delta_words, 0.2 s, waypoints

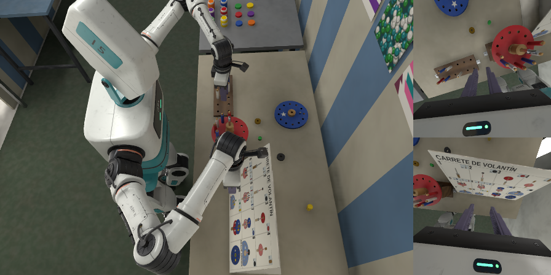R 8 911 339, 0 100 0, -4 0 -100, 48. L -7 999 766, 0 100 -1, -21 -1 -98, 25. Base. Camera 1226, -7 87 49, 100 8 0

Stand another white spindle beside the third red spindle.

R right 0 L left 11 down 19 away 46 cw 5 B500500500
